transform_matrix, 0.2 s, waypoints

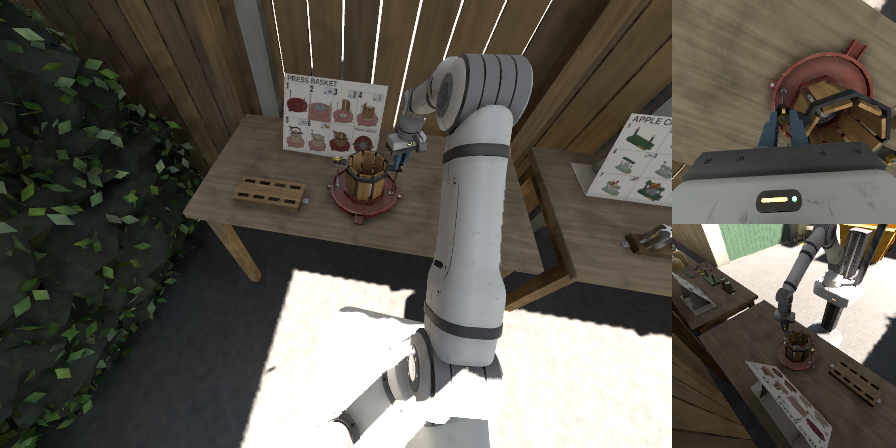R 680 98 167, 1 1 -100, -52 85 0, 15. Base. Camera -8 166 784, 54 12 -83, 22 -98 0
matrix: -0.855 -0.519 0.007 0.680 -0.519 0.855 0.006 0.098 -0.009 0.001 -1.000 0.167; gripper: 0.015
base: 0.000 0.000 0.000

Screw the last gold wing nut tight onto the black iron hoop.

matrix: -0.858 -0.514 0.007 0.681 -0.514 0.858 0.006 0.098 -0.009 0.001 -1.000 0.165; gripper: 0.007
